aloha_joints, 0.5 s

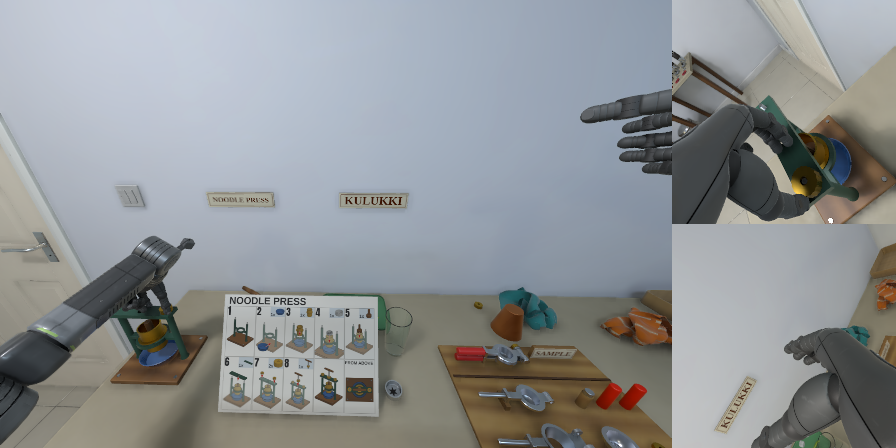R joints 33 131 18 126 -87 58 -30, 353 -300 694, 87 45 -21, 43 -89 -15, 96, tips 15 -12 123, 21 106 124, 4 106 125, -13 107 122, -28 104 102. L joints 67 49 -53 67 31 -99 84, 556 520 224, 1 0 -100, -18 -98 0, 54, tips 15 -6 125, 24 -76 125, 7 -76 125, -10 -41 66, -21 -39 59. Torso joints 366. Base. Camera 84 0 693, 91 2 -40, 2 -100 0
[1.173, 0.857, -0.929, 1.167, 0.546, -1.721, 1.466, 0.57, 0.015, -0.006, 0.125, 0.024, -0.076, 0.125, 0.007, -0.076, 0.125, -0.010, -0.041, 0.066, -0.021, -0.039, 0.059, 0.579, 2.287, 0.319, 2.193, -1.519, 1.004, -0.521, 1.00, 0.015, -0.012, 0.123, 0.021, 0.106, 0.124, 0.004, 0.106, 0.125, -0.013, 0.107, 0.122, -0.028, 0.104, 0.102, 0.366, 0.000, 0.000, 0.000]

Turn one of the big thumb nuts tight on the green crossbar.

[1.164, 0.865, -0.948, 1.255, 0.562, -1.777, 1.530, 0.43, 0.015, -0.019, 0.124, 0.024, -0.075, 0.125, 0.007, -0.076, 0.125, -0.010, -0.041, 0.066, -0.022, -0.039, 0.058, 0.580, 2.285, 0.318, 2.193, -1.520, 1.004, -0.521, 1.00, 0.015, -0.012, 0.123, 0.021, 0.106, 0.124, 0.004, 0.106, 0.125, -0.013, 0.107, 0.122, -0.028, 0.104, 0.102, 0.366, 0.000, 0.000, 0.001]
